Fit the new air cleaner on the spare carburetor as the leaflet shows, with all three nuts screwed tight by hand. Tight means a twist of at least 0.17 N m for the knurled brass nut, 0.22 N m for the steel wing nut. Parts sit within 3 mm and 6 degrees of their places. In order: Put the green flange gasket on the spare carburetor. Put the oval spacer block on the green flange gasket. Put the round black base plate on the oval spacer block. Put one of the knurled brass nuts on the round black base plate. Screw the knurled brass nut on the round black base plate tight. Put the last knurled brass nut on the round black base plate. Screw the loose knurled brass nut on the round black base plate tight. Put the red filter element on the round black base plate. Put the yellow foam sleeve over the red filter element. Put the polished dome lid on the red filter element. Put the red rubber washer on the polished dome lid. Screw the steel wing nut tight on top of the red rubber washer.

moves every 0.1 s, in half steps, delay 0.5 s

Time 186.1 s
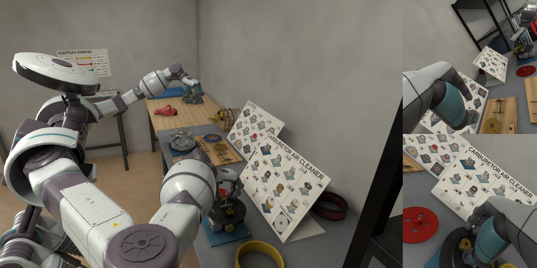C525 R524660444510599505588488546044t515525653i534589655m509590655e478592315 L493617612529593475430538561012t522465653i523419655m509446592e366624616

R493500467t511517497
R513498455t510512498
R518496467t504507499
Rt498505499
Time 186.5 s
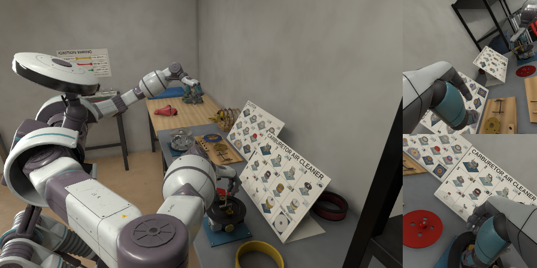C525 R522660447510599505588489546044t517525653i534589655m509590655e480590318 L493617613529593475430538561012t522465653i523419655m509446592e366624616

Rt496503500
Rt494502500
Rt493501500
Rt494500500
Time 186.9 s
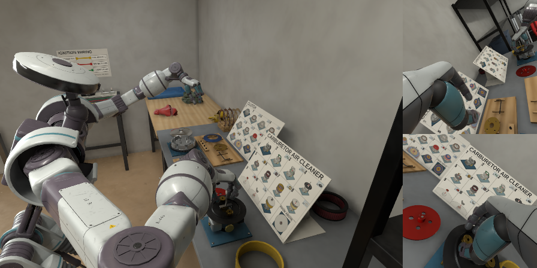C525 R522660440511599505588488546035t530534652i534589655m509590655e474592312 L493617613529592475430538561012t522465653i523419655m509446592e366624616

R494496501t496499500
R485492502t497497500
R485492497t499495500
R490494494t500495501
